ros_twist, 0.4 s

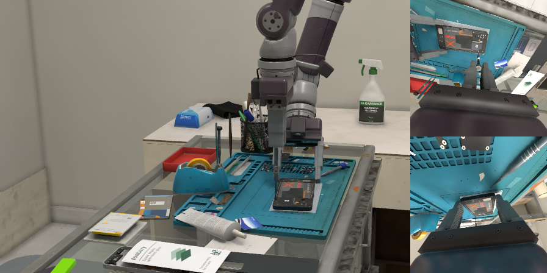R 402 74 25, -8 60 -80, -99 -14 0, 74. L 412 205 140, 0 0 -100, -9 100 0, 14. Base. Camera 121 1414 486, 33 -91 -26, -94 -33 -3

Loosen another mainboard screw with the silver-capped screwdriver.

right_twist: {linear: {x: 0.000, y: 0.000, z: 0.000}, angular: {x: 0.00, y: 0.00, z: 0.00}}
right_gripper: {position: 0.068}
left_twist: {linear: {x: 0.003, y: 0.006, z: 0.001}, angular: {x: -0.01, y: -0.01, z: -2.02}}
left_gripper: {position: 0.000}
cmd_vel: {linear: {x: 0.000, y: 0.000}, angular: {z: 0.000}}
